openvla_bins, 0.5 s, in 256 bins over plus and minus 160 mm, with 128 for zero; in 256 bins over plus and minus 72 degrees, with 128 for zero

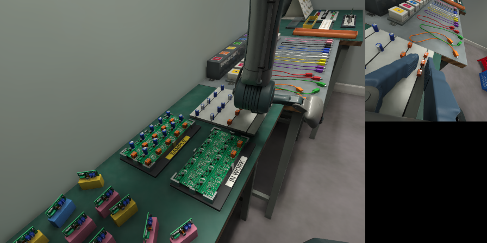R 271 -73 695, 44 -5 90, 89 18 -42, 18. Base. Camera 424, -9 -80 -59

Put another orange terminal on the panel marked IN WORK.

129 128 129 128 128 128 52 128 128 128
